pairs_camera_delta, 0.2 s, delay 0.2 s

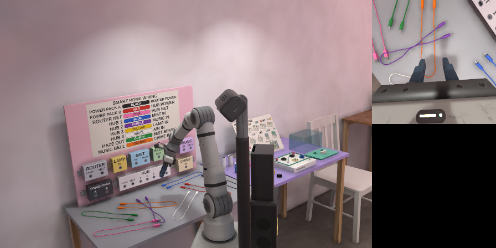R -137 283 1992, -37 91 18, -9 -23 97, 36. Base. Camera 1691, -6 -97 -25

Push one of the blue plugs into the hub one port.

position x=-4 y=+21 z=+117 rotation rx=-0.8 ry=-6.5 rz=+4.9 | base forward=+0 left=+0 turn_left=+0.0
